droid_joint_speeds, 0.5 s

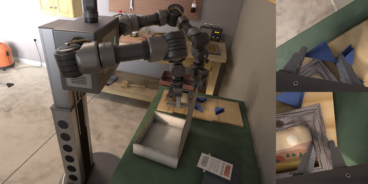R joints 100 -16 -117 83 -64 3 11, 498 79 913, 17 0 -98, -4 -100 0, 29. L joints 105 25 -126 86 -63 9 9, 605 270 946, 9 7 -99, 61 -79 0, 64. Torso joints 764. Base. Camera 410 -889 1525, -13 85 -50, 98 17 4

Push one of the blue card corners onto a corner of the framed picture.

[-0.01, -0.01, 0.03, 0.02, -0.06, -0.02, 0.19, 1.00, -0.14, -0.02, -0.02, -0.06, 0.08, -0.09, -0.02, 0.42, 0.000, 0.000, 0.000, 0.000]
